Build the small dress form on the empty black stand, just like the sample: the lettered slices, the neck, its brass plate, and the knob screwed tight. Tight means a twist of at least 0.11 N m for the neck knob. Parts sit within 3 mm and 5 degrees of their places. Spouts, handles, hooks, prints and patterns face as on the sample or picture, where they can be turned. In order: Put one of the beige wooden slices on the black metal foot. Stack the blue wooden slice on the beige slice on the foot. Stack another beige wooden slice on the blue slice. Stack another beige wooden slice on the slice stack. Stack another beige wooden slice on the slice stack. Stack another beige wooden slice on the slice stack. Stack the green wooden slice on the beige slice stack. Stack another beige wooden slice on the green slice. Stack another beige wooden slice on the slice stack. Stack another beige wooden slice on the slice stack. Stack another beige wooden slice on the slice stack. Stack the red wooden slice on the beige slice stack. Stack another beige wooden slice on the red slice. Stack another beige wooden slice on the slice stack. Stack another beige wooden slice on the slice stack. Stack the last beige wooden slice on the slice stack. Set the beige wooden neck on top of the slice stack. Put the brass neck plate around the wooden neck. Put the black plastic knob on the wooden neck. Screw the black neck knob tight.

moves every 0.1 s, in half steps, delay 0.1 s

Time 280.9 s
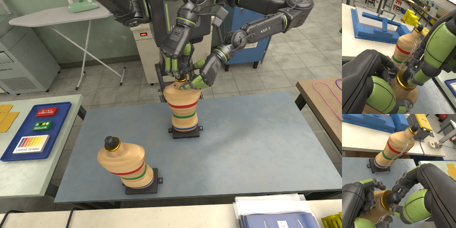C552 R496593366500600500437500423019t516530624i524566626m506562625r490543556l478542551e438525389 L499604365411545506506500600037t515489624i515418626m506457574r490460566l479461560e609582425

R497494500500422500500t499496500i499504500m500505500
R496496502501398498500t499494500i500505500m500506500r500499502l500499502e399530505
R496498502501388498500i500503500r500498506l500499503
R497498500500388500500t500497500i500501500m500503501r500499504
R500500500500394500500r500497504l501498504e410564510
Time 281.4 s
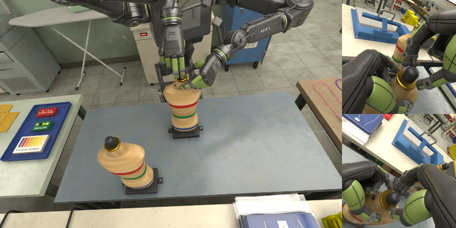C552 R496592366500600501517501401032t515523624i524571626m506569625r490542560l478541554e412535390 L499604366411545506506500600037t515489624i515418626m506457574r490460566l479461560e609582425

R502500501502402501500r500498504
R503500502502408501500l501499503
R503502502503410500500
R503500502501410498500r500500502l500500502e484564484
R503500502501408498500e503582468
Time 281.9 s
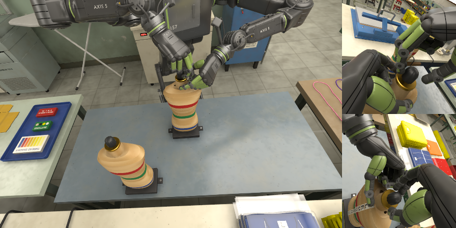C552 R496592366499600500588501452033t515523624i524571626m506571626r490540564l479539558e400551390 L499604366411545506506500600037t515489624i515418626m506457574r490460566l479461560e609582425

R503502502502406501500e526592455
R503502502502400501500r500501501l500500501
R503500502501392498500
R505496503501400498500
R505498503500422500500
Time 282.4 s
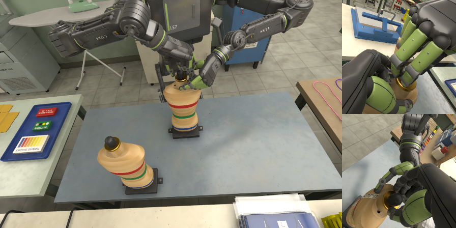C552 R497592366500600500591500542033t515523624i524571626m506571626r490540566l479539560e413566379 L498604365411545506506500600037t515489624i515418626m506457574r490460566l479461560e609582425

R503498502500454500500
R500498503500482500500
hold
hold
hold
